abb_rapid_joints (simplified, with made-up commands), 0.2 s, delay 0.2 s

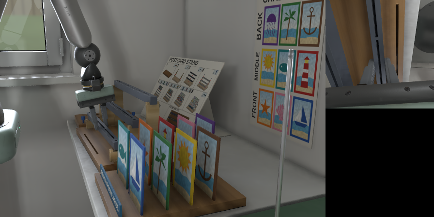R joints 7 18 7 142 -5 13 91, 386 1 77, 14 2 -99, -99 -5 -14, 19. Torso joints 461. Base. Camera 226 -974 348, 35 91 -22, 93 -35 0
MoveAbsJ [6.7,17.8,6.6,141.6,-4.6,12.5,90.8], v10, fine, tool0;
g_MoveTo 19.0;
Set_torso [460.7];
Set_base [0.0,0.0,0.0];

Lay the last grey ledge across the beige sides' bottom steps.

MoveAbsJ [7.3,18.3,7.0,141.5,-4.3,13.6,90.3], v20, fine, tool0;
g_MoveTo 0.0;
Set_base [0.1,0.0,0.0];
